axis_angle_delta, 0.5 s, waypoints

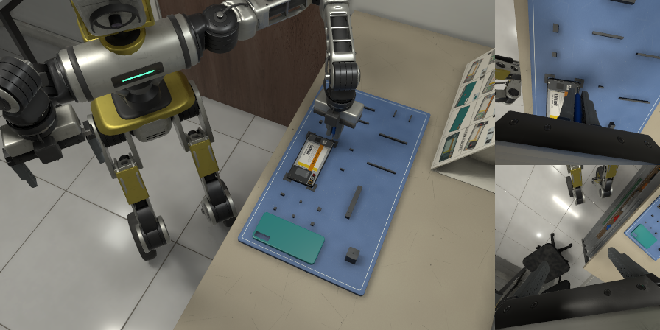R 359 -183 381, 0 0 -100, 0 100 0, 110. L 296 426 66, 0 0 -100, 81 58 0, 12. Base. Camera 910 -45 1059, -52 19 -83, 40 92 -4

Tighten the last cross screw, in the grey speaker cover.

left position: 0.0 -0.1 -0.6; rotation: 0.02 0.04 -1.00 12.0; gripper: 0.9
base: 0.0 0.0 0.0
